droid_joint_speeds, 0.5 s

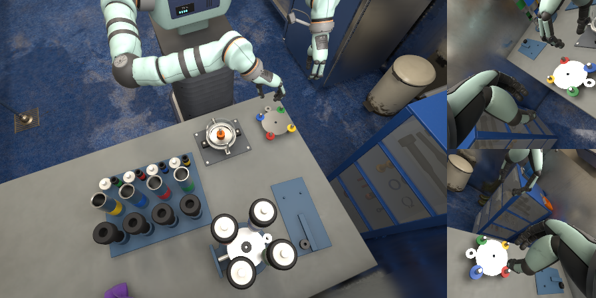R joints 93 31 -59 90 90 -74 42, 549 94 954, 6 6 -100, 54 84 8, 27, tips 12 20 104, 20 59 105, 5 59 105. L joints 69 81 -39 121 97 -89 73, 523 247 973, 0 0 -100, -98 20 0, 27, tips 12 -20 104, 20 -59 106, 6 -59 105. Torso joints 168. Base. Camera 941 -194 1578, -40 13 -91, 36 93 -2

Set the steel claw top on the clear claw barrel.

[-0.11, -0.31, 0.10, -0.88, 0.40, 0.05, -1.21, 0.66, 0.000, 0.000, 0.000, 0.000, 0.000, 0.000, 0.000, 0.000, 0.000, 0.25, -0.55, -0.55, -0.01, -0.37, -0.66, 1.39, 0.66, 0.000, 0.000, 0.000, 0.000, 0.000, 0.000, 0.000, 0.000, 0.000, 0.000, 0.000, 0.000, 0.000]
